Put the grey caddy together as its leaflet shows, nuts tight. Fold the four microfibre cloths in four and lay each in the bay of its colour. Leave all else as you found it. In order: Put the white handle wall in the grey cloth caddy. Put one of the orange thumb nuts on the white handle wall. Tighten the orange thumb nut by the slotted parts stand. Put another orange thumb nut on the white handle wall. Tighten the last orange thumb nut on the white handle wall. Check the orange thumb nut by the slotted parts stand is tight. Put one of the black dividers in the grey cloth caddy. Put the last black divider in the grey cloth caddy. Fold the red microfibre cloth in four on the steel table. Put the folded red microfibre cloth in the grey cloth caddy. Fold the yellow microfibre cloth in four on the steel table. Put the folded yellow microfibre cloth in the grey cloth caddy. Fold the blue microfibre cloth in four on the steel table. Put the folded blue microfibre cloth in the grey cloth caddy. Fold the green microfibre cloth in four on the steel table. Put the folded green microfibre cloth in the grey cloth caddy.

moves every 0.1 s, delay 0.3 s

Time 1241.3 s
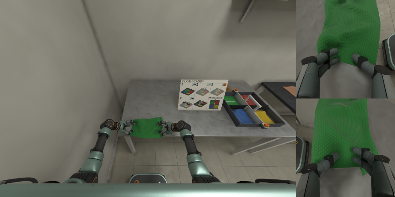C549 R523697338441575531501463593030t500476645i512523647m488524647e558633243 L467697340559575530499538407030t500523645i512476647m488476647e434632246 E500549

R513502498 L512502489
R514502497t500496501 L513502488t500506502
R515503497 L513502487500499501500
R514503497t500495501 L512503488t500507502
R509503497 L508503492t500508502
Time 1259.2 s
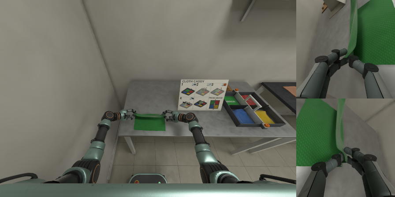C549 R534682357434554552500431572000t500493646i512504648m488503647e569631248 L471682360567554551499569428000t500505646i512496648m488499647e434631251 E500549

R499517475510500500500 L500517475510500499500
R499517474510500500500 L500517475510500499500
R500514477509500500500 L500513478509500500500
R500510483507500500500 L500510483507500500500
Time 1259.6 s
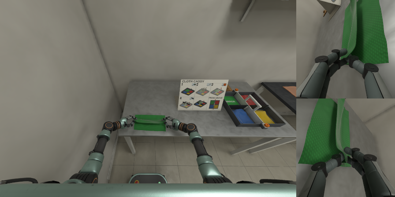C549 R534688349434548558500423564000t500493646i512504648m488503647e569632241 L471688352567548557499577436000t500505646i512496648m488499647e434632244 E500549

R500504491 L500505490
L500501496501500500500
hold
R500500499
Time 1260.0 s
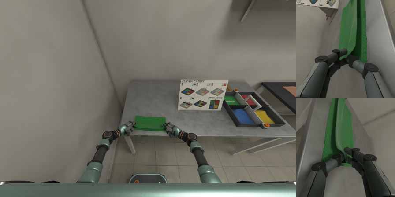C549 R534695340434540564500415553000t500493646i512504648m488503647e569633234 L471695343567540562500585447000t500505646i512496648m488499647e434633237 E500549

L500499499
hold
R500498499t500517492i500486493m500487494 Lt500483491i500516492m500511494
R500498499499500500500t500510495i500493495m500494496 L500498499499500500500t500491495i500508495m500504497
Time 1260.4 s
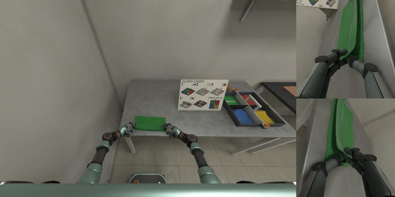C549 R534695340434540564500415553000t500493646i512504648m488503647e569633233 L471695342567540563500585447000t500505646i512496648m488499647e434633236 E500549

R500498499498500500500t500500498i500502498m500502498 L500498499498500500500t500500498i500500497m500497499
R500497498497500500500t500493500i500509499m500510500 L500497499498500500500t500509499i500491498m500488500
R500497498497500501500t500495500i500506499m500507500 L500498498498500500500t500505500i500496499m500492501
R500497498t500490501i500510500m500511500 L500497498498500500500t500512500i500489499m500486500
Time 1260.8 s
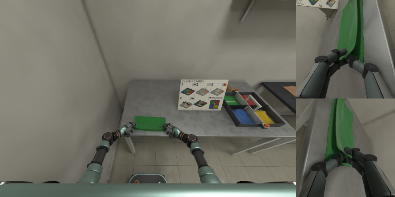C549 R534695340434541563500416554000t500493645i512506647m488505647e569633233 L471694342567540562500584446000t500505645i512495648m488498646e434633236 E500549

R500498499498499500500t500494500i500506500m500506500 L500498498498500500500t500507500i500493500m500492500
R500498499 L500498499t500505500m500495500
R500498500500500500500
hold
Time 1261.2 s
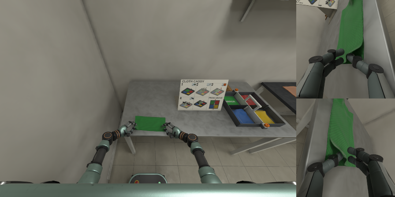C549 R534694339433542561500418557013t500484646i512515646m488515646e569633233 L471694342567542561500582443014t500516645i512486646m488485646e434633235 E500549

hold
R507498495497500500500t500498500i500502500m500502500 L492498496497500500500t500502500i500498500m500498500
R513496492494500500500 L486496493493500500500
R516492492491501500500 L483492492491499500500
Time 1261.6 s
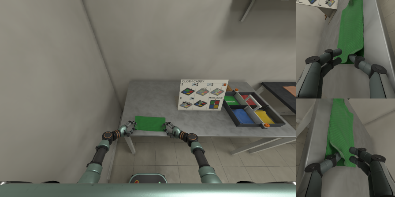C549 R534694339433542561500418557016t500483645i512516646m488516646e569632233 L471694342567542561500582443016t500517645i512484646m488484647e434633235 E500549

R514488494489501499500 L486488493490499501500
R511484496489501499500 L489484496489499501500
R506481498489501499500 L493481499489499501500
R503484499491501499500 L496483500490499501500
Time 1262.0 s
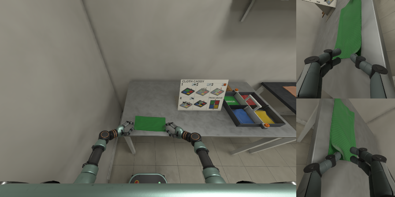C549 R540691337434550556501425567019t500481645i512518646m488518646e574632230 L465691339567549556500575434020t500519645i512482646m488482647e429632233 E500549

R502487500493501499500 L498486499493499501500
R501493500 L499492499496499501500
R501496499
R500499499500500500500
